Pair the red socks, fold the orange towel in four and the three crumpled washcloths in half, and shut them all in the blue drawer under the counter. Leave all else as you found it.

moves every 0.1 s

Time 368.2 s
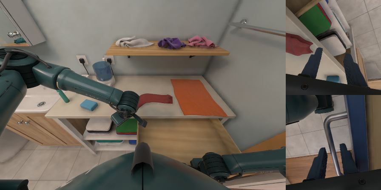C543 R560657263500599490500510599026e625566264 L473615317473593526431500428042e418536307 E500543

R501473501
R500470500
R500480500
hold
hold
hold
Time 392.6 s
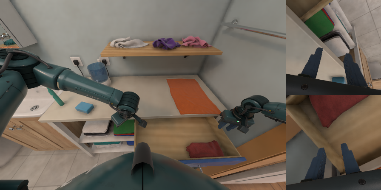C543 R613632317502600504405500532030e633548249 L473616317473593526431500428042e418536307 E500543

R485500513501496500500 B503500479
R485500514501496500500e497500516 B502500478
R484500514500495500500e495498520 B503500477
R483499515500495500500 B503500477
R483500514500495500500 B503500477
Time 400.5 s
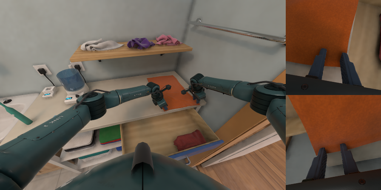C543 R600634373536593510475500597027e597557300 L539635357549586513525500403028e454571306 E500543

hold
R500504500499500500493 L500504500500500500493
R500504501 L500504501
R500505503500500500493 L499504503499500500493
R499504504 L498504505
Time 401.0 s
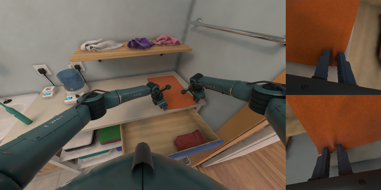C543 R600634373537593510475500597015e596557300 L539635358549586513525500403016e454571306 E500543

R499504504499500500494 L498504505500500501494
R499505505 L498504506
R499504504500500500497 L498504506500500501496
R499504503
R500505502500500500497 L499504502500500500497
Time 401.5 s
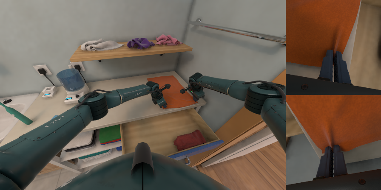C543 R599634375537592510475500597003e594558302 L539635360549586513525500403004e455571306 E500543

hold
R500504501
R500504501500500501504
hold
L498504502499500501504
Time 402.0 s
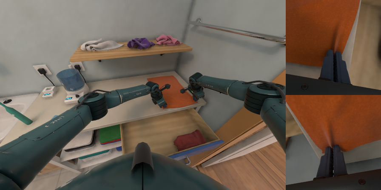C543 R599634375536593510475500597004e594558302 L539635360549586513525500403003e455571306 E500543

hold
hold
hold
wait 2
R499495499 L498496500501499501500
R498486498501499501500 L497486498503499502500
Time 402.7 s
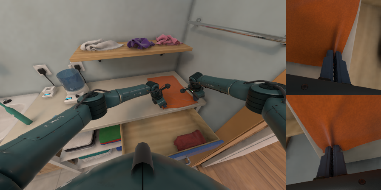C543 R598632374536593510475499597003e594557301 L538634359549586514526501403004e454571306 E500543

R497473497503499501500 L496473496504499502500
R496465494504499501500 L494464494504500502500
R493462493505500503500 L492461492505500503500
R491463492506500504500 L491462492506500503500
R489463491506500505500 L489464491507500503500
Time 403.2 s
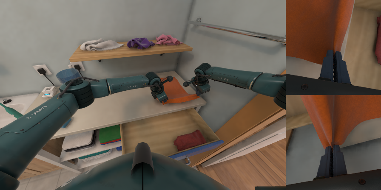C543 R595614371532593519474489596003e605547295 L535615355545587522526511404003e444560310 E500543

R487464490506499505500 L486464490507500504500
R485465490506499505500 L485465489507500504500
R484465490506500505500 L484465489507499503500
R483466489506500505500 L482466490506499503500
R481466490506499505500 L481466490506500503500
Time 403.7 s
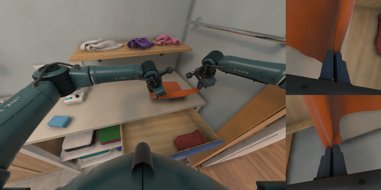C543 R587596365523593530475476594003e613540287 L526597350539586533526524406003e433548311 E500543

R480467490506499505500 L481467490507500503500
R479467491506500505500 L480468491507500503500
R478468492506499505500 L478468492506500504500
R478468493505499505500 L477467493506499504500
R477468494505499505500e500486497 L477468493505499504500
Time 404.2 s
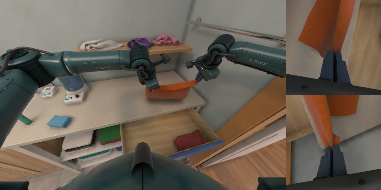C543 R576579361515591540476464590003e616536283 L515580345534583544524537410003e423537309 E500543

R476469494505499505500e498486499 L476469493505499503500
R474469494504498504500 L475469493505499503500
R474470493504498504500 L474470493505499503500
R473470493504498505500 L474471493504499503500
R473471493505498505500 L473471493504499503500
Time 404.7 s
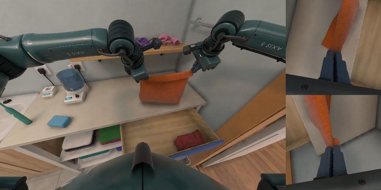C543 R562562357506588547476455586003e614529283 L502564342529581551524545414003e412528303 E500543

R471472493505498505500 L472472493505500504500e479482485
R471473493504499504500 L471473493505499503500
R469474493504499504500 L470475493505499503500
R468476493504498505500 L468476492505499503500
R467478493505498505500 L467477492505499504500
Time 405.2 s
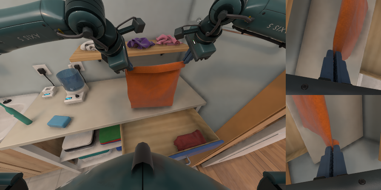C543 R546549353498584554478447582003e610524287 L486550338524577559522555419003e400521295 E500543

R466479492505498505500 L466479492504499504500
R465481492503498504500 L465482492503499503500
R464483492502498504500 L464484493502499502500
R463486492501498503500e480486510 L464485493502499502500
R462487493501498503500 L464486493
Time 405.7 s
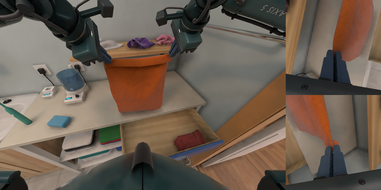C543 R528540349490581558479442578003e601518292 L467541334520575563521559422003e387521283 E500543

R462487493501498503500 L462488493502499501500
R463489494502498503500 L462490494502499501500
R466491495 L466492494501499502500e481505474
R471494496501499502500 L472494495
R478496496501499502500 L479496497
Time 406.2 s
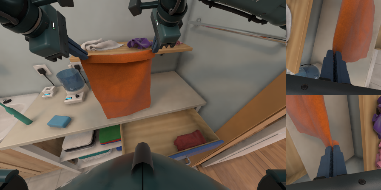C543 R510535346486579559479439577003e588512297 L450537331518574565520561424003e376525270 E500543

R485497497501499502500 L484497498501500501500
R492498499 L491498499
hold
L500500500500499500500
hold
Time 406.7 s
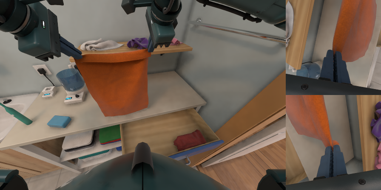C543 R507535346484579560480438576003e585512298 L447536330517574565520562424003e374526267 E500543

hold
hold
hold
hold
hold
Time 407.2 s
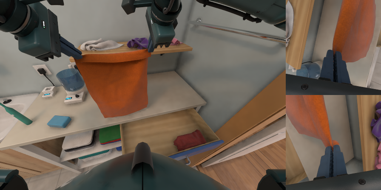C543 R507535346484579560480438576003e586512298 L447536330517574565520562424003e374526267 E500543

hold
hold
hold
hold
hold
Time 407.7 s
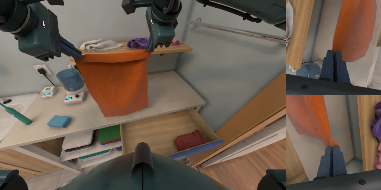C543 R507535346484579560480438576003e586512298 L447536330517574565520562424003e374526267 E500543

hold
hold
hold
hold
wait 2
R501501495 L502501495
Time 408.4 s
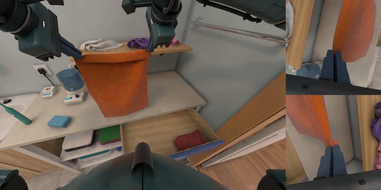C543 R507535346484579560480438576003e586512298 L447536330517574565520562424003e374526267 E500543

R503503490 L503504491500501500500
R503507491 L503508491
R501512496 L502513495
R498516505501500500500 L500517505501501500500
R496517513 L497518514
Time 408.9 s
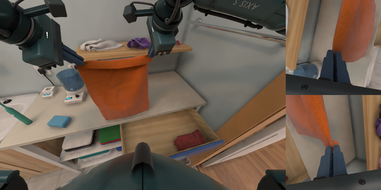C543 R508539344485578560480438576003e587514298 L448541328518574565520562424003e373528266 E500543

R495517517501500501500 L495517518501500500500
R495517518501500501500 L495516518
R495516518 L495515518502500501500
R496516519501500500500 L495514519
R495515519502500500500 L495515519
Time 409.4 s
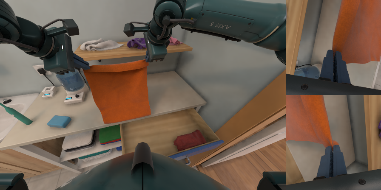C543 R505548353484578561480437575003e585519301 L445550338518573566519564425003e373533267 E500543

R495515519 L496515519501500500500
R495515518501500501500 L495515518
R496516518502500501500 L495516518501500500500
R496517517 L495516518502500500500
R495516517 L496516517
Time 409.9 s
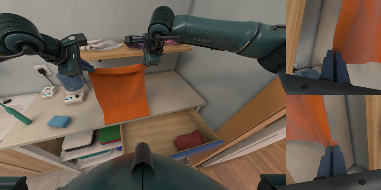C543 R503557363484576563480435574003e582524304 L443558348518572568519565426003e373536268 E500543

R495516517501500500500e493506504 L495516517501500501500e501502503
R495517517502500501500 L495517517501500501500
R496517517 L495516517502500500500
R496517517 L496517517502500500500
R496517517501500500500 L496517517
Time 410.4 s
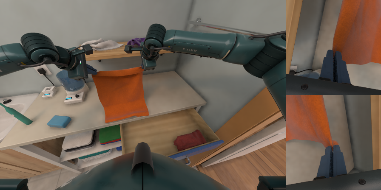C543 R500565372483575564481434573003e577528307 L440567357517570569519567428003e374539270 E500543

R495516517502500500500 L496517517
R496517517 L495517517501500500500
R495517516502500500500 L495517517502500501500
R495518516 L496517517
R496517516501500501500 L496517516
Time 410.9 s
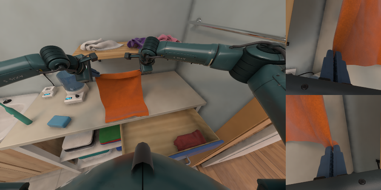C543 R498574381483574566481432571003e572534309 L438576366517569570518568429003e375542274 E500543

R496518516501500501500 L496517516501500500500
R496517516 L496517516
R496516514502500500500 L496516514501500500500
R497513512 L496513512
R498510509 L497510509
